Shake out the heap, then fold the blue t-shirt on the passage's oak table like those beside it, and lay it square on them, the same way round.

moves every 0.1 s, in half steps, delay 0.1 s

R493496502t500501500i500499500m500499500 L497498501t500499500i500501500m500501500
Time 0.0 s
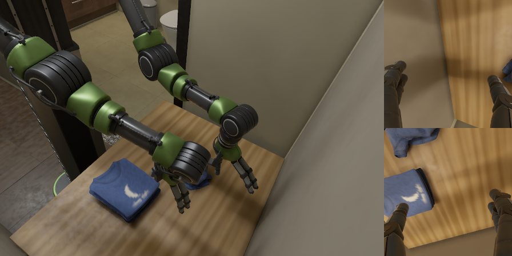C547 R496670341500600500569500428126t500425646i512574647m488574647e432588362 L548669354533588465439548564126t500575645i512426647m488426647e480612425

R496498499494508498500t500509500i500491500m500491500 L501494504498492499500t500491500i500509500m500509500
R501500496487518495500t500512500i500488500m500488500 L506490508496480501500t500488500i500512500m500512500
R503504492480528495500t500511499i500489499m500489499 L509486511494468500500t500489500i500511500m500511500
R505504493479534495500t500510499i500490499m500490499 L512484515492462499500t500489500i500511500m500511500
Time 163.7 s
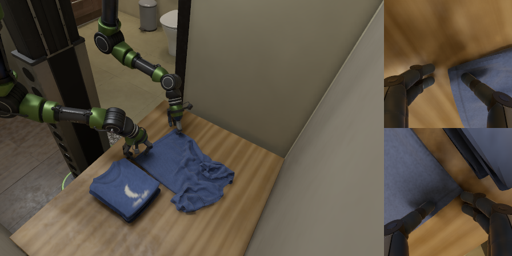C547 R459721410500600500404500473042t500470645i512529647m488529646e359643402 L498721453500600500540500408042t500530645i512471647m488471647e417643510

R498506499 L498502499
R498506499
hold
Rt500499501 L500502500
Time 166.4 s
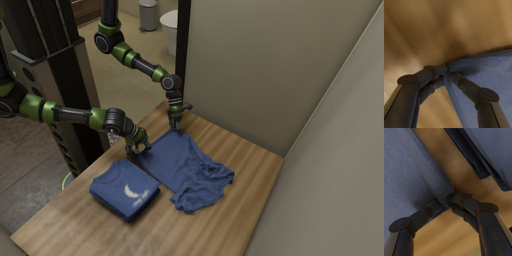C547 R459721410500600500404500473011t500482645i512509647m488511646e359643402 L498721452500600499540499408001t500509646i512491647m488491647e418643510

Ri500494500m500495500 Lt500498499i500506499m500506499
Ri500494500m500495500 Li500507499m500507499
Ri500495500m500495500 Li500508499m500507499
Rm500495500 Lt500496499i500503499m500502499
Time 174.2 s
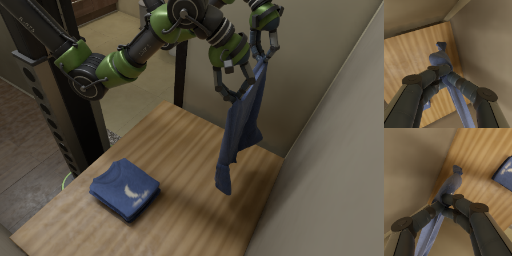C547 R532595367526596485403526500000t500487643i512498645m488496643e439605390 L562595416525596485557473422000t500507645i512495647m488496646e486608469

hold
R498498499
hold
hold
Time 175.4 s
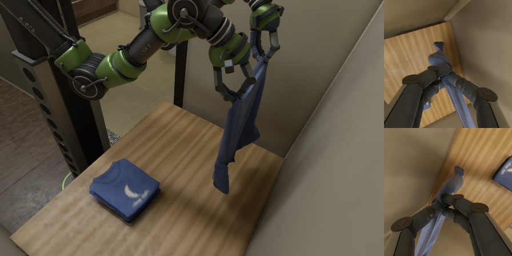C547 R533595367526596485403526500000t500487643i512498645m488496643e439605390 L562595416525596485557473422000t500507645i512495647m488496646e486608469

hold
hold
R513458492497498501500 L512458489
R529426485497496501500 L524426481501502498500
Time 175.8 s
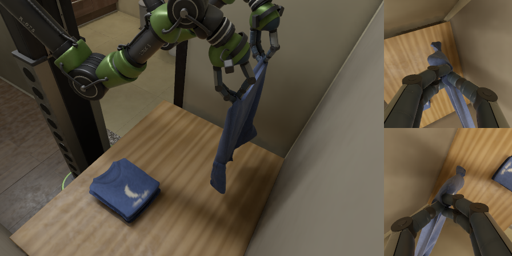C547 R533595367525596485403526500000t500487643i512498645m488496643e439605390 L562595416525596485557473422000t500507645i512495647m488496646e486608469

R529426485 L526426481
R513472494 L510472491
R476580515 L475580512
R440676534 L441678535
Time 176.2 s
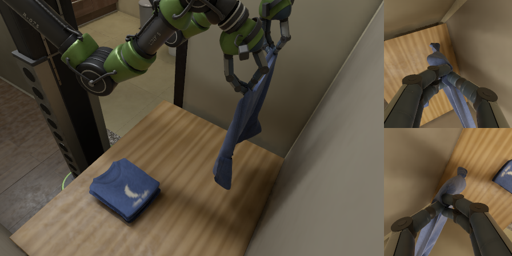C547 R537587365525596485403525498000t500487643i512498645m488496643e446599388 L566587413525596485556473422000t500507645i512495647m488496646e492602465

R433682536 L436680539
R452608523 L454608529
R501468496 L503466497
R551346469 L549346468
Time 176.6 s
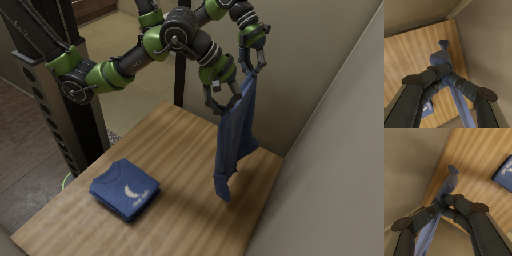C547 R528610370525595484403525498000t500487643i512498645m488496643e429613393 L557610418526595485556472422000t500507645i512495647m488496646e476616475

R546374471 L546374471
R498520499 L500522500
R469590517 L468590519
R487490506 L487490506
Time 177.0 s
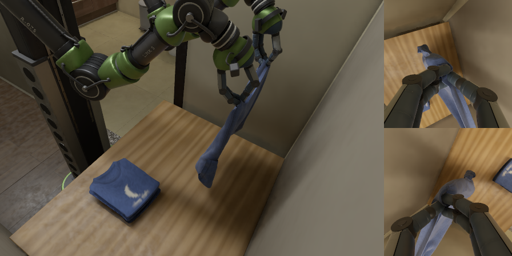C547 R533604367524596485403524498000t500487643i512498645m488496643e435609391 L563604415524596485556474422000t500507645i512495647m488497646e482612472

R514392490 L511392491
R501470498 L501472498
R475596512 L476594515
R488556504 L490554505
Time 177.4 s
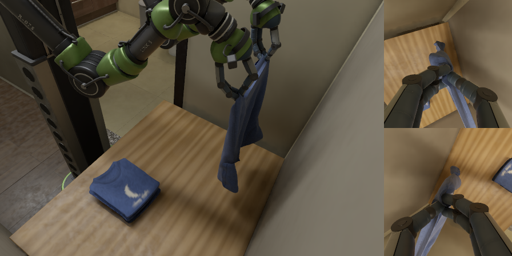C547 R533596367526595484403526498000t500487643i512498645m488496643e441604389 L562596415526595485556472422000t500507645i512495647m488497646e487607468

R520420484 L522418486
R517424487 L519424488
R488554504 L489554507
R480622510 L481622512
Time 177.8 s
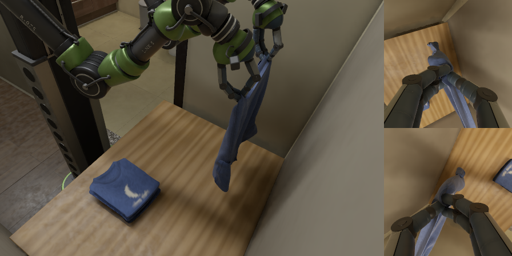C547 R534597366525596485403525498000t500487643i512498645m488496643e439605390 L564597414526595485556473422000t500507645i512495647m488497646e486609469

R496584501 L497584501
R522522484 L524522485
R539502473 L541502474
R538500475 L538500477
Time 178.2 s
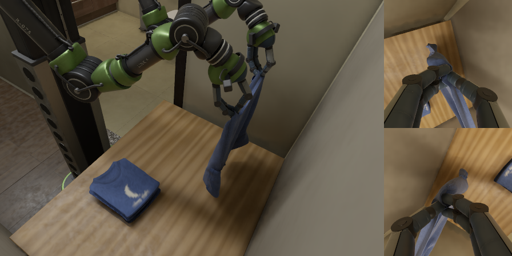C547 R535607366525595484403525498000t500487643i512498645m488496643e434609391 L564607414526595485556473422000t500507645i512495647m488497646e481612472

R525500483
L506498494
hold
hold
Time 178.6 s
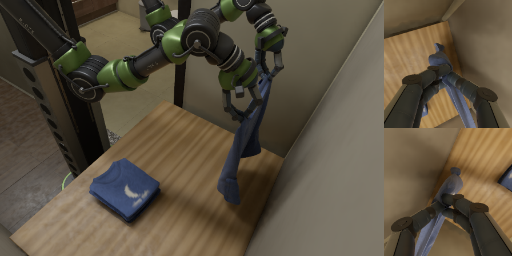C547 R540608363525596485403525498000t500487643i512498645m488496643e438606389 L569608411525596485556473422000t500507645i512495647m488497646e484610470

hold
L497498501
hold
R499502497
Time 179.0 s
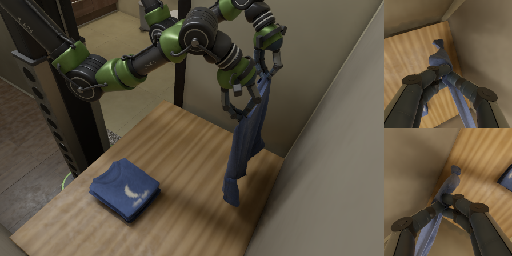C547 R539607363525595484403525498000t500487643i512498646m488496643e438606389 L568608412526595485556473422000t500507645i512495647m488497646e484610470

hold
hold
hold
hold
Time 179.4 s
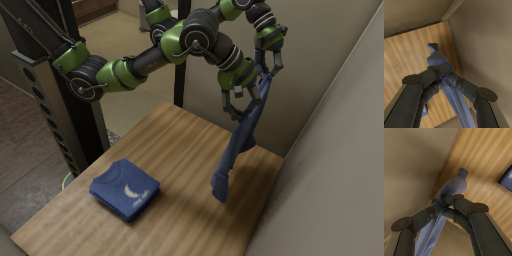C547 R539608363525596485403525498000t500487643i512498646m488496643e438607389 L568608412525596485556473422000t500507645i512495647m488497646e484610470

hold
hold
hold
hold
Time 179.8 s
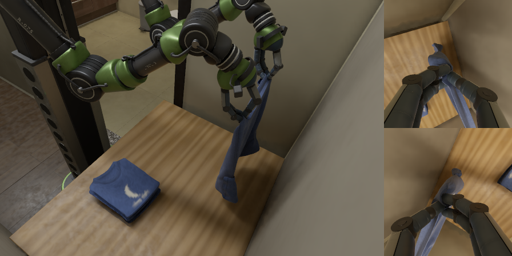C547 R539608363525596485403525498000t500487643i512498646m488496643e438607389 L568608412525596485556473422000t500507645i512495647m488497646e484610470

hold
hold
hold
hold
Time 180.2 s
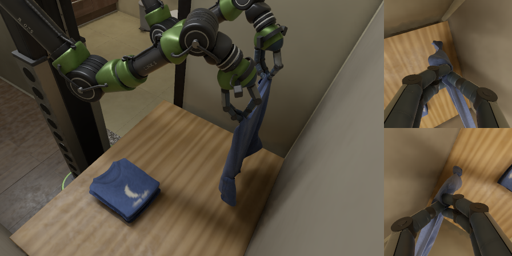C547 R539608363525596485403525498000t500487643i512498646m488496643e438607389 L568608412525595485556473422000t500507645i512495647m488497646e484610470

hold
hold
hold
hold
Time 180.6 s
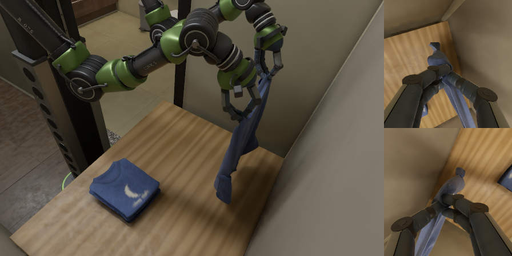C547 R539608363525596485403525498000t500487643i512498646m488496643e438607389 L568608412525596485556473422000t500507645i512495647m488497646e484610470

hold
hold
R527504484 L527504484
R555510468 L555510468
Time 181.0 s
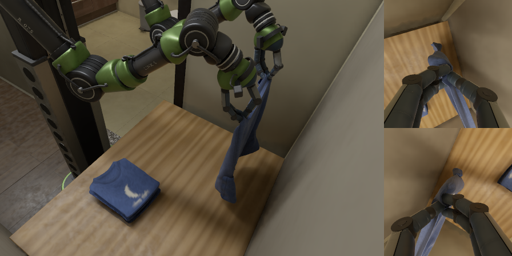C547 R539608363525596485403525498000t500487643i512498646m488496643e438607389 L568608412525596485556473422000t500507645i512495647m488497646e484610470

R571516459 L571516459
R569520458 L571520461500498500500
R555524468 L555524468
R537524479 L537524479
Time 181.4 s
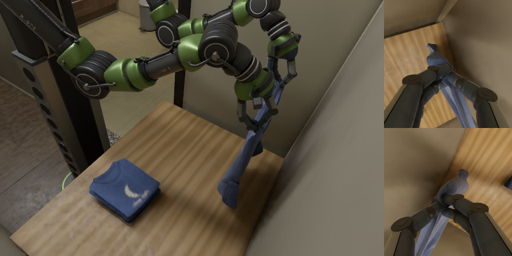C547 R550611357525596485403525498000t500487643i512498646m488496643e444601386 L580611405525596485557473422000t500507645i512495647m488497646e490605467

R513526492 L513526492
R495526502 L495526502
R475532512498498499500 L476532513
R463534521 L463536521
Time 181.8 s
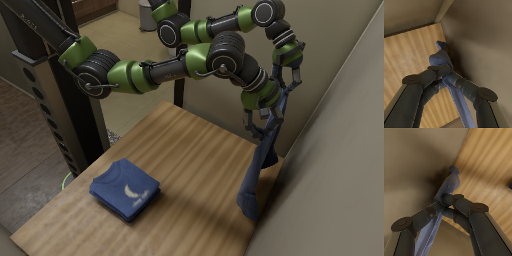C547 R553616356525596485403525498000t500487643i512498646m488496643e445599385 L582615404525596485557473422000t500507645i512495647m488497646e491604466

R450540527500496500500 L450542529
R442542533 L441542535
R436544537500496500500 L438544538
R436544537 L436544537
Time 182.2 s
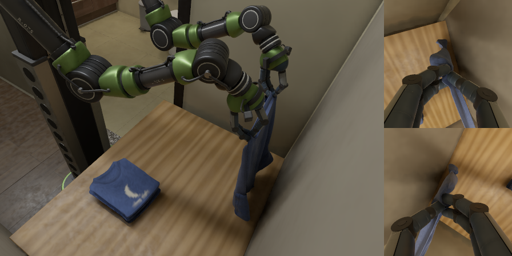C547 R545623361525596485403525496000t500487643i512498646m488496643e436608389 L574623409526595485557472422000t500507645i512495647m488497646e482612472

R439544536 L439544536
R445546532497498501500 L444546534500502500500
R447546530497496501500 L449546531
R450546529 L452546530499502497500
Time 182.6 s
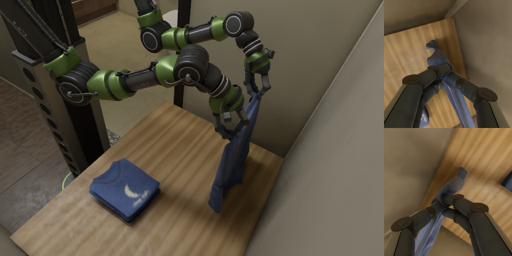C547 R536630366526595484403525495000t500487643i512498646m488496643e428613392 L565630414526595485556472422000t500507645i512495647m488497646e475617476

R452546528498496499500 L452546528
R452548528498496499500 L452546528
R453548526498496499500 L452546528501502498500
R453548526498496499500 L452548528
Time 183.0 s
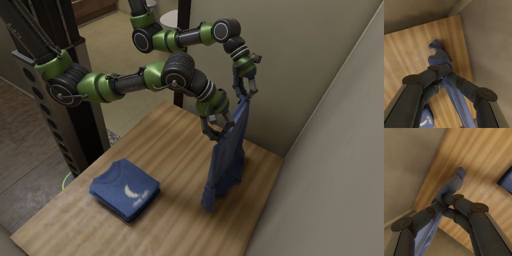C547 R529638370526595484404525492000t500487643i512498646m488496643e419618395 L558638419527595484555471422000t500507645i512495647m488497646e465621482

R453548526498496499500 L453548526501502498500
R452548528496496499500 L455548527499502497500
R455548527497496497500 L455550527499502497500
R455550527498496499500 L454550529499502497500
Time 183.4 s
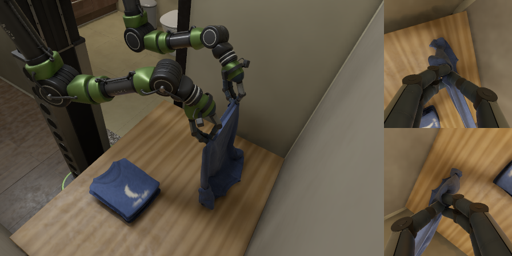C547 R521647375527595483404526489000t500487643i512498646m488496643e407623398 L550647423528595483554470421000t500507645i512495647m488497646e454625489

R455550527498496499500 L454550529
R455550527498496499500 L455550527501502498500
R455550527498496499500 L455550527501502498500
R455550527499496497500 L455550527499504497500
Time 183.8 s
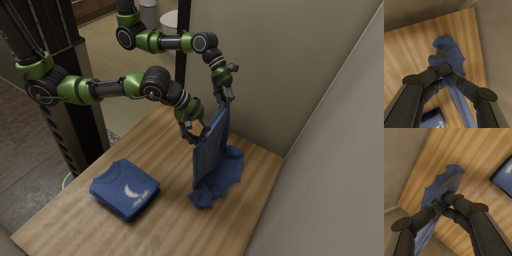C547 R514655380528594483404526487000t500487643i512498646m488496643e398625401 L543655428528594483553470421000t500507645i512495647m488497646e445626494

R455550527498496499500 L455548527
R453550526498494499500 L455548527499502497500
R455548527498494499500 L457550527501502498500
R455550527498494499500 L455550527501504498500
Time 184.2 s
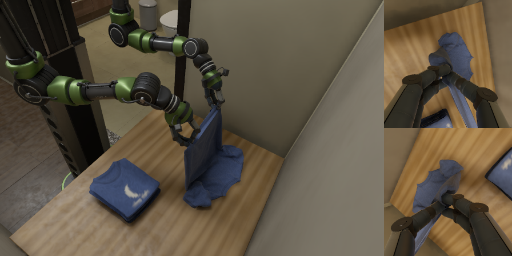C547 R508662383529594482405526484000t500487643i512498646m488496643e391626402 L537662432529594482551469420000t500507645i512495647m488497646e438626498

R455550527497494501500 L457550527
R455550527497494501500 L457550527503504499500
R455550525497494501500 L457550527
R457550525497494501500 L455552527503504499500
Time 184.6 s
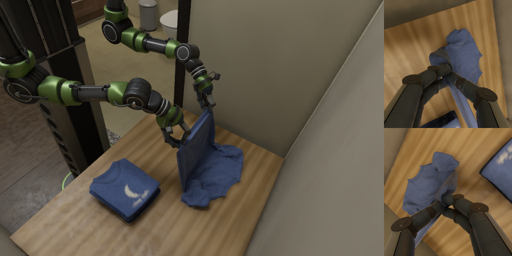C547 R501671388529594482405526480000t500487643i512498646m488496643e383626403 L530671436530594482549469419000t500507645i512495647m488497646e430626503

R455552525497494501500 L455552527
R455552527497494501500 L457552527500504500500
R455552527498494499500 L457550527500504500500
R457550527497492501500 L457550527
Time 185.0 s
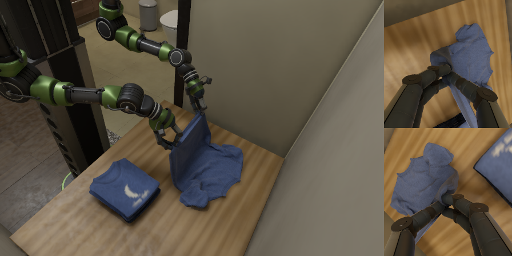C547 R493680392529594482406525476000t500487643i512498646m488496643e374626404 L522680441529594482548470417000t500507645i512495647m488497646e422624507

R457550525 L457550525501504498500
R455550525499494502500 L455552527
R455550527499494502500 L455550527503504499500
R455550527497492501500 L455550527
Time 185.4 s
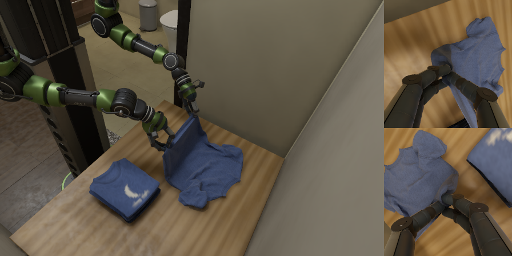C547 R487688396529594482407524473000t500487643i512498646m488496643e370625404 L516688444530594482546470417000t500507645i512495647m488497646e418623509

R455550527497492501500 L455548527502504501500
R455550527497492501500 L457550527
R455548527499492502500 L455550527502504501500
R455548527499492502500 L455548527
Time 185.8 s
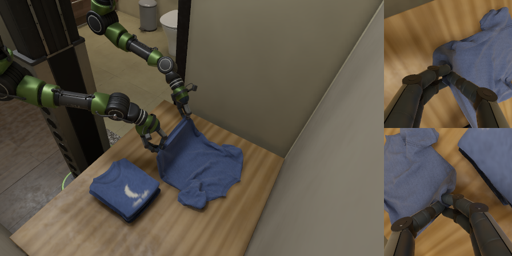C547 R479697401529594482408522468000t500487643i512498646m488496643e364625403 L508697449529594483544471415000t500507645i512495647m488497646e412621512

R455548527501492504500 L455548527502502501500
R455548527501492504500 L454548529501502503500
R454548529501492504500 L454548529503502503500
R452548528499492504500 L454548529
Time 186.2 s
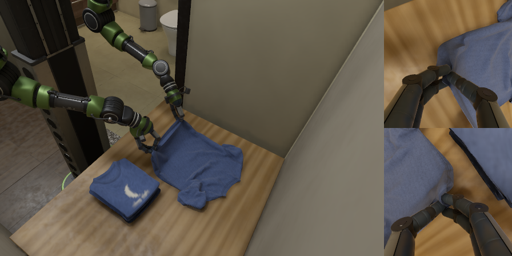C547 R473704405528595483409520465000t500487643i512498646m488496643e361624402 L502704453528594483543472414000t500507645i512495647m488497646e409620513

R454548529499490504500 L455548527503502503500
R455548527499490504500 L455548527
R455548527501490504500 L455546527501502503500
R455544527501492504500 L455544527501502503500
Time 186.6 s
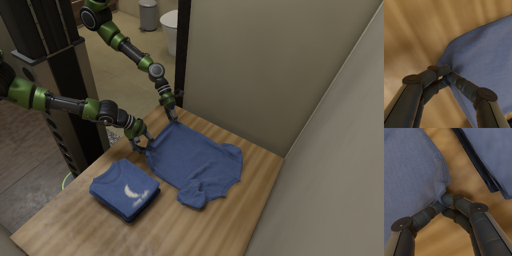C547 R465712409527595484410518460000t500487643i512498646m488496643e359623400 L494712457526595484543474414000t500507645i512495647m488497646e406619514

R468532521501494504500 L468532521502502501500
R482516511
hold
hold
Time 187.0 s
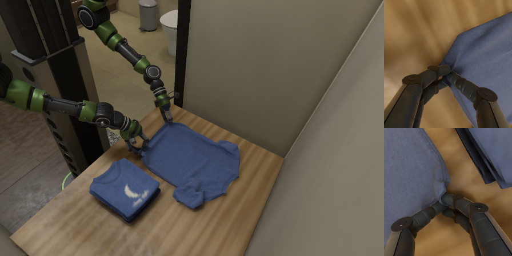C547 R460717412525596485411516457000t500487643i512498646m488496643e358623398 L489717460526595485542475413000t500507645i512495647m488497646e404618514

hold
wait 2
R499498502
hold
hold
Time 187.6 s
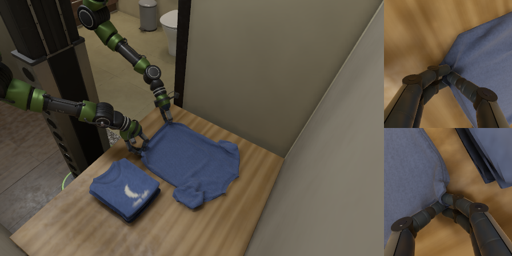C547 R460717412525596485411516457000t500487643i512498646m488496643e358623398 L489717460526595485542475413000t500507645i512495647m488497646e404618514

hold
hold
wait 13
B495501500
B482502500
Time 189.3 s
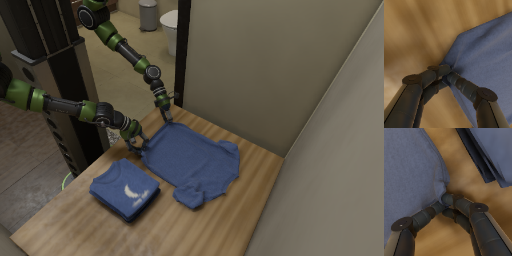C547 R460717412525596485411516457000t500487643i512498646m488496643e358623398 L489717460526595485542475413000t500507645i512495647m488497646e404618514

B468504500
B460505500
B461506500
B471504500
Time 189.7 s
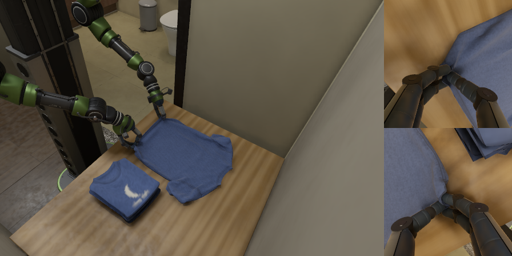C547 R449717421525596485411516457000t500487643i512498646m488496643e348623405 L479717469526595485542475413000t500507645i512495647m488497646e395618521

hold
hold
hold
R510504491
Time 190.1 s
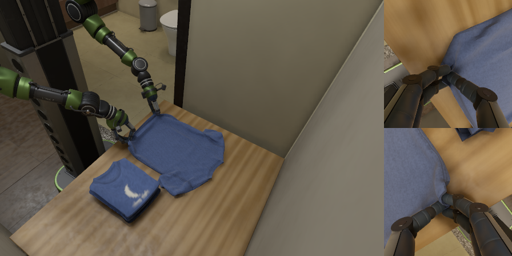C547 R445717425525596485411516457000t500487643i512498646m488496643e343623411 L474717473526595484542474413000t500507645i512495647m488497646e390618526

hold
hold
hold
hold
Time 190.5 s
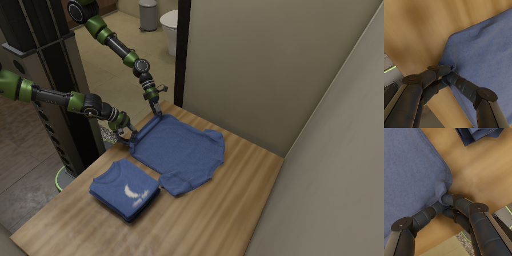C547 R445717424525596485411516457000t500487643i512498646m488496643e343623410 L474717472526595485542474413000t500507645i512495647m488497646e389618526

hold
hold
hold
hold
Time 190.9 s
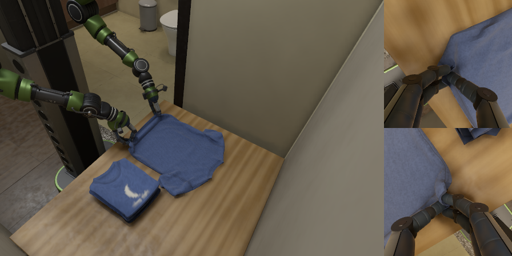C547 R446717424525596485411516457000t500487643i512498646m488496643e343623410 L475717472526595485542475413000t500507645i512495647m488497646e389618526

hold
hold
hold
hold
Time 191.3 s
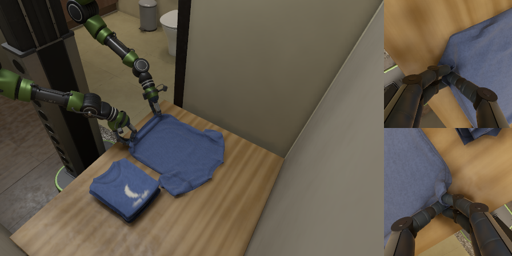C547 R445717424525596485411516457000t500487643i512498646m488496643e343623410 L475717472526595485542475413000t500507645i512495647m488497646e390618526

hold
hold
hold
hold
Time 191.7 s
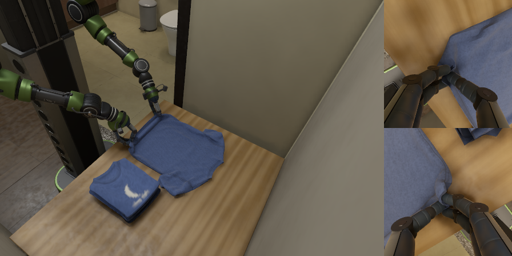C547 R446717424525596485411516457000t500487643i512498646m488496643e343623410 L475717472526595485542475413000t500507645i512495647m488497646e390618526

hold
hold
R497500501 L497500503
R494502504 L496502505
R494504506 L495504509
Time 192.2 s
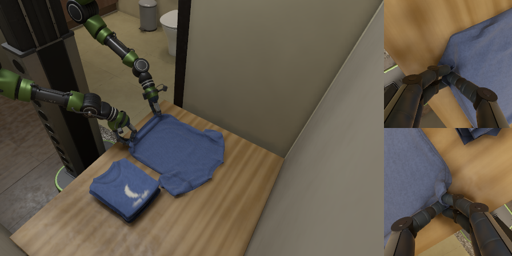C547 R445717424525596485411516457000t500487643i512498646m488496643e343623410 L475717472526595485542475413000t500507645i512495647m488497646e389618526

R493504508 L494504511
R493504508 L492504510
R491504507 L492504510
R492504506 L493504508
